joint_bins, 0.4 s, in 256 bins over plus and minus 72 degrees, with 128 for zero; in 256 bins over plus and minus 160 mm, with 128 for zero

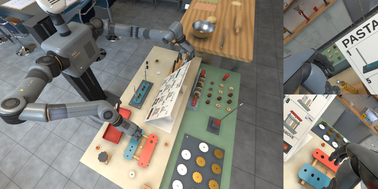R joints 80 84 -93 114 58 -46 65, 624 -280 133, 0 -1 -100, 100 0 0, 70, tips 17 3 124, 28 90 125, 6 90 124, -16 90 121. L joints 54 47 -28 78 43 -80 33, 737 317 213, 0 1 -100, -99 -15 0, 36, tips 17 -20 124, 26 -73 125, 6 -73 125, -15 -73 121. Torso joints 610. Base. Camera 799 -430 857, -27 46 -85, 89 44 -5

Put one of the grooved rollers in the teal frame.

128 128 128 128 128 128 128 186 128 128 128 128 128 128 128 128 128 128 128 128 123 126 127 126 126 135 128 96 128 128 128 128 128 128 128 128 128 128 128 128 128 128 128 128
